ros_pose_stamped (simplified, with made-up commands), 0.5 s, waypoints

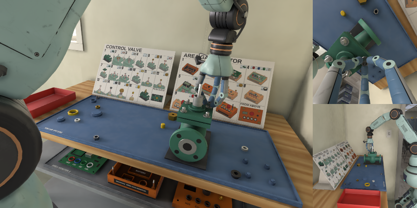R 445 -231 1026, 0 0 -100, 31 -95 0, 13, tips 0 -14 146, 12 7 146, -13 8 146. Base. Camera -106 -242 1238, 86 30 -41, 36 -93 6
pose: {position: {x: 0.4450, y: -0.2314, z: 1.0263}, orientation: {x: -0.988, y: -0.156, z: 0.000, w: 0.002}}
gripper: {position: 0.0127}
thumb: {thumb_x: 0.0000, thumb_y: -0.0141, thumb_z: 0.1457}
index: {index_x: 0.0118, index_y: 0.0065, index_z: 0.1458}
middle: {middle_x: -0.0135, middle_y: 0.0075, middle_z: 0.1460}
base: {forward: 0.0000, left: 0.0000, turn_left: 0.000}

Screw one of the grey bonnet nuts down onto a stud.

pose: {position: {x: 0.4450, y: -0.2313, z: 1.0272}, orientation: {x: -0.989, y: 0.150, z: 0.000, w: 0.003}}
gripper: {position: 0.0000}
thumb: {thumb_x: 0.0000, thumb_y: -0.0069, thumb_z: 0.1424}
index: {index_x: 0.0010, index_y: 0.0008, index_z: 0.1400}
middle: {middle_x: -0.0021, middle_y: 0.0010, middle_z: 0.1398}
